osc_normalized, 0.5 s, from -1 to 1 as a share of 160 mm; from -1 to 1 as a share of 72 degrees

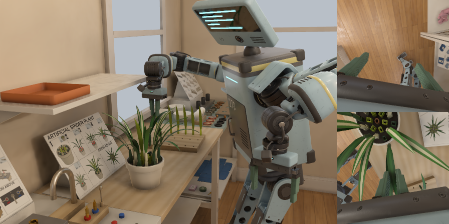R 429 -170 296, -1 -2 -100, 83 -57 0, 15. L 137 524 227, -1 2 -100, 63 -78 -2, 110. Base. Camera 517 1375 686, -9 -97 -24, -99 10 -2

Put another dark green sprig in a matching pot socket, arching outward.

[0.091, 0.135, -0.021, 0.000, -0.003, 0.198, 0.84, 0.000, 0.000, 0.000, 0.000, 0.000, 0.000, -1.00, 0.000, 0.000, 0.000]
